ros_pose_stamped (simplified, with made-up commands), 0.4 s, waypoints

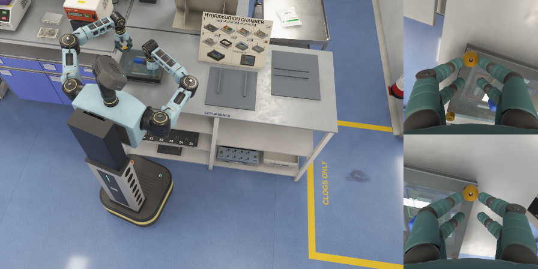R 467 24 90, 0 0 -100, -88 -48 0, 21, tips 19 -19 131, 19 19 131, -19 19 131, -19 -18 131. L 574 283 91, 0 0 -100, 55 -83 0, 21, tips 19 19 132, 19 -19 131, -19 -18 131, -19 18 131. Base. Camera -601 -697 1660, 45 17 -88, 40 -92 3
right_pose: {position: {x: 0.4672, y: 0.0240, z: 0.0903}, orientation: {x: 0.861, y: -0.508, z: 0.001, w: 0.000}}
right_gripper: {position: 0.0214}
right_thumb: {thumb_x: 0.0186, thumb_y: -0.0188, thumb_z: 0.1312}
right_index: {index_x: 0.0186, index_y: 0.0187, index_z: 0.1309}
right_middle: {middle_x: -0.0186, middle_y: 0.0187, middle_z: 0.1308}
right_ring: {ring_x: -0.0186, ring_y: -0.0183, ring_z: 0.1309}
left_pose: {position: {x: 0.5743, y: 0.2835, z: 0.0911}, orientation: {x: 0.958, y: 0.287, z: -0.001, w: 0.002}}
left_gripper: {position: 0.0214}
left_thumb: {thumb_x: 0.0188, thumb_y: 0.0186, thumb_z: 0.1315}
left_index: {index_x: 0.0186, index_y: -0.0189, index_z: 0.1313}
left_middle: {middle_x: -0.0186, middle_y: -0.0183, middle_z: 0.1307}
left_ring: {ring_x: -0.0186, ring_y: 0.0181, ring_z: 0.1310}
base: {forward: 0.0000, left: 0.0000, turn_left: 0.000}

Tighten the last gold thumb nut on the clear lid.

right_pose: {position: {x: 0.4583, y: 0.0085, z: 0.0909}, orientation: {x: 1.000, y: -0.014, z: 0.000, w: 0.001}}
right_gripper: {position: 0.0218}
right_thumb: {thumb_x: 0.0193, thumb_y: -0.0187, thumb_z: 0.1312}
right_index: {index_x: 0.0186, index_y: 0.0185, index_z: 0.1307}
right_middle: {middle_x: -0.0186, middle_y: 0.0181, middle_z: 0.1314}
right_ring: {ring_x: -0.0186, ring_y: -0.0180, ring_z: 0.1311}
left_pose: {position: {x: 0.5907, y: 0.2749, z: 0.0914}, orientation: {x: 0.686, y: 0.728, z: -0.002, w: 0.002}}
left_gripper: {position: 0.0213}
left_index: {index_x: 0.0186, index_y: -0.0187, index_z: 0.1306}
left_middle: {middle_x: -0.0186, middle_y: -0.0187, middle_z: 0.1308}
left_ring: {ring_x: -0.0186, ring_y: 0.0184, ring_z: 0.1311}
base: {forward: 0.0000, left: 0.0002, turn_left: 0.000}
